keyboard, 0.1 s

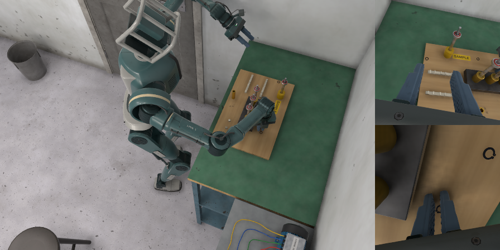R 267 1577 854, 0 100 1, 99 0 12, 10. L 219 1335 1200, 72 59 -37, -47 1 -88, 39. Base. Camera 1601, -5 87 49, 100 6 0

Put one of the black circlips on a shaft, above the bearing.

R> s2
